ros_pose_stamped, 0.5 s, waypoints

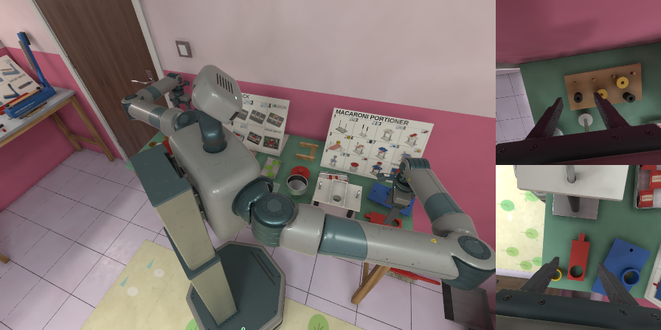R 605 -313 82, 0 0 -100, 84 54 0, 88. L 230 858 57, 0 0 -100, 55 -83 0, 71. Base. Camera -127 -495 987, 34 60 -73, 83 -56 -7
right_pose: {position: {x: 0.6050, y: -0.3132, z: 0.0816}, orientation: {x: 0.478, y: 0.878, z: 0.000, w: 0.001}}
right_gripper: {position: 0.0880}
left_pose: {position: {x: 0.2302, y: 0.8585, z: 0.0569}, orientation: {x: -0.958, y: -0.287, z: -0.001, w: 0.001}}
left_gripper: {position: 0.0715}
base: {forward: 0.0000, left: 0.0000, turn_left: 0.000}

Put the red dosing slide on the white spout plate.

right_pose: {position: {x: 0.6051, y: -0.3133, z: 0.0696}, orientation: {x: 0.478, y: 0.878, z: 0.000, w: 0.001}}
right_gripper: {position: 0.0657}
left_pose: {position: {x: 0.2301, y: 0.8584, z: 0.0568}, orientation: {x: -0.958, y: -0.287, z: -0.001, w: 0.000}}
base: {forward: 0.0000, left: 0.0001, turn_left: 0.000}
